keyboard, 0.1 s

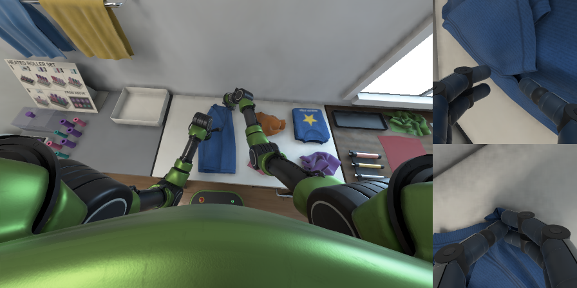R 86 794 629, 2 95 31, 89 12 -44, 0, tips 0 -5 145, 12 5 148, -12 5 145. L -62 773 450, -2 76 65, 8 65 -76, 31, tips 0 24 145, 12 -23 146, -12 -23 147. Base. Head 3 66. Camera 1600, 0 91 41, 100 0 0

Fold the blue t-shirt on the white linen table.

L> f3 w1 e1
